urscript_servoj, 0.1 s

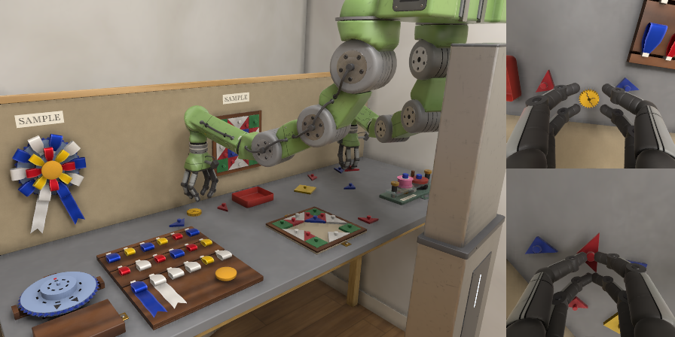R joints 31 7 46 48 136 125 -46, 498 -450 920, 0 0 -100, -87 49 0, 8, tips 18 -12 146, 18 13 146, -18 7 146, -18 -4 146. L joints 5 32 16 54 133 129 38, 626 243 945, 0 0 -100, 0 100 0, 32, tips 18 24 146, 18 -24 146, -18 -24 146, -18 24 147. Torso joints 804. Base. Camera -396 1017 1452, 67 -67 -31, -71 -71 0
servoj([0.5445, 0.1293, 0.8008, 0.8304, 2.3737, 2.1879, -0.7980]) # right
rq_move(238) # right
set_thumb([0.018, -0.012, 0.146]) # right
set_index([0.018, 0.013, 0.146]) # right
set_middle([-0.018, 0.007, 0.146]) # right
set_ring([-0.018, -0.004, 0.146]) # right
servoj([0.0855, 0.5646, 0.2875, 0.9456, 2.3257, 2.2589, 0.6719]) # left
rq_move(191) # left
set_thumb([0.018, 0.024, 0.146]) # left
set_index([0.018, -0.024, 0.146]) # left
set_middle([-0.018, -0.024, 0.146]) # left
set_ring([-0.018, 0.024, 0.147]) # left
set_torso([0.804])
set_base([0.000, 0.000, 0.0000])

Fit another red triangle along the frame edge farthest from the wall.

servoj([0.4502, 0.0000, 0.9062, 0.9196, 2.3029, 2.2996, -0.7489]) # right
rq_move(255) # right
set_thumb([0.018, -0.002, 0.142]) # right
set_index([0.018, -0.002, 0.140]) # right
set_middle([-0.018, -0.008, 0.138]) # right
set_ring([-0.018, 0.013, 0.138]) # right
rq_move(189) # left
set_thumb([0.018, 0.024, 0.147]) # left
set_index([0.018, -0.024, 0.147]) # left
set_middle([-0.018, -0.024, 0.147]) # left
set_ring([-0.018, 0.023, 0.147]) # left
set_base([0.000, 0.000, -0.0002])
